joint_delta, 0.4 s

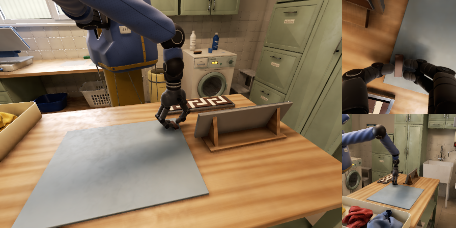R joints 108 26 -127 106 -58 7 -93, 732 -123 20, 0 0 -100, -17 -99 0, 19, tips 0 -22 159, 15 20 160, -15 20 160. Torso joints 675. Camera 1202 -486 430, -69 51 -52, 60 80 -1

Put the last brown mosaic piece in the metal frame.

R497499500500502496500501t500500500i500500500m500500500
